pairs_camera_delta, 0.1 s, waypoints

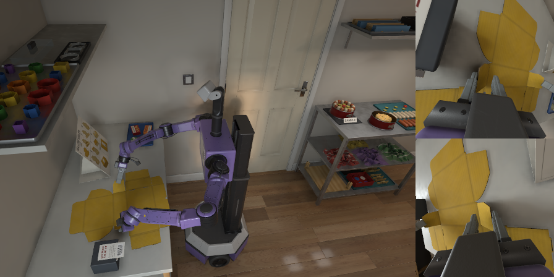R -544 256 1594, -26 96 8, -28 -16 95, 33. L -445 448 1342, -52 46 72, -25 -89 39, 34. Base. Camera 2019, 4 -80 -60

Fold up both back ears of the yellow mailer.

R: position x=+6 y=-2 z=-22 rotation rx=-0.5 ry=+0.1 rz=-0.2 grip=-1 | L: position x=-5 y=-22 z=+4 rotation rx=+0.6 ry=-0.1 rz=+0.3 grip=-1 | base forward=+0 left=+0 turn_left=+0.0
